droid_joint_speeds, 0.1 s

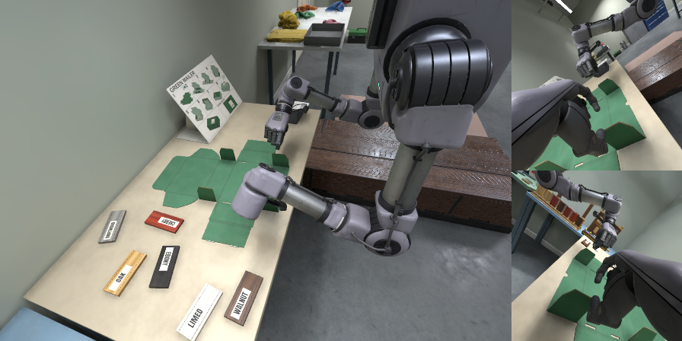R joints -8 6 123 61 -93 -65, 353 -116 100, 8 33 -94, 13 93 33, 12, tips 15 28 108, 23 65 109, 5 44 74, -11 40 66, -27 38 60. L joints -7 7 122 62 -94 -65, 355 118 100, 7 -33 -94, -11 94 -33, 19, tips 15 -23 114, 23 -72 117, 5 -43 81, -11 -39 70, -27 -37 61. Torso joints 494. Base. Camera 199 642 714, 23 -69 -68, -97 -25 -7

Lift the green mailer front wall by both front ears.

[0.00, 0.00, 0.00, 0.00, 0.00, 0.00, 0.88, 0.000, 0.000, 0.000, 0.000, 0.000, 0.000, 0.000, 0.000, 0.000, 0.000, 0.000, 0.000, 0.000, 0.000, 0.000, 0.00, 0.00, 0.00, 0.00, 0.00, 0.00, 0.16, -0.001, 0.118, -0.012, 0.014, -0.049, -0.011, 0.000, -0.236, 0.066, -0.028, -0.358, 0.196, -0.038, -0.233, 0.213, 0.000, 0.000, 0.000, 0.00]
